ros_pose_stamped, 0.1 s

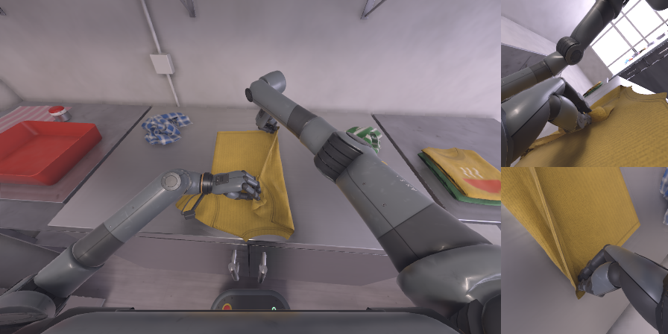R 752 -102 32, 34 -56 -76, -4 80 -60, 0, tips 15 41 124, 24 53 126, 6 47 124, -13 47 121. L 405 -13 32, 4 -69 -73, -5 73 -69, 0, tips 16 -38 123, 24 -52 125, 6 -52 125, -13 -48 121. Base. Head 0 49. Camera 128 0 484, 66 0 -75, 0 -100 0
right_pose: {position: {x: 0.7518, y: -0.1024, z: 0.0324}, orientation: {x: -0.072, y: 0.935, z: -0.310, w: 0.158}}
right_gripper: {position: 0.0000}
right_thumb: {thumb_x: 0.0149, thumb_y: 0.0405, thumb_z: 0.1240}
right_index: {index_x: 0.0240, index_y: 0.0532, index_z: 0.1257}
right_middle: {middle_x: 0.0056, middle_y: 0.0471, middle_z: 0.1244}
right_ring: {ring_x: -0.0126, ring_y: 0.0471, ring_z: 0.1213}
left_pose: {position: {x: 0.4052, y: -0.0129, z: 0.0321}, orientation: {x: -0.031, y: 0.929, z: -0.369, w: 0.011}}
left_gripper: {position: 0.0000}
left_thumb: {thumb_x: 0.0156, thumb_y: -0.0384, thumb_z: 0.1233}
left_index: {index_x: 0.0239, index_y: -0.0523, index_z: 0.1252}
left_middle: {middle_x: 0.0056, middle_y: -0.0521, middle_z: 0.1247}
left_ring: {ring_x: -0.0126, ring_y: -0.0480, ring_z: 0.1213}
base: {forward: 0.0000, left: 0.0000, turn_left: 0.000}
head: {pan: 0.000, tilt: 0.849}

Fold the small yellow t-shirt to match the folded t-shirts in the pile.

right_pose: {position: {x: 0.7520, y: -0.1013, z: 0.0322}, orientation: {x: -0.072, y: 0.935, z: -0.310, w: 0.158}}
right_thumb: {thumb_x: 0.0220, thumb_y: 0.0766, thumb_z: 0.1053}
right_index: {index_x: 0.0220, index_y: 0.0300, index_z: 0.1146}
right_middle: {middle_x: 0.0056, middle_y: 0.0375, middle_z: 0.1190}
right_ring: {ring_x: -0.0131, ring_y: 0.0470, ring_z: 0.1213}
left_pose: {position: {x: 0.4053, y: -0.0158, z: 0.0319}, orientation: {x: -0.031, y: 0.929, z: -0.369, w: 0.010}}
left_thumb: {thumb_x: 0.0221, thumb_y: -0.0729, thumb_z: 0.1059}
left_index: {index_x: 0.0218, index_y: -0.0310, index_z: 0.1148}
left_middle: {middle_x: 0.0056, middle_y: -0.0422, middle_z: 0.1193}
left_ring: {ring_x: -0.0131, ring_y: -0.0480, ring_z: 0.1212}
base: {forward: 0.0002, left: 0.0000, turn_left: 0.000}
head: {pan: -0.002, tilt: 0.849}
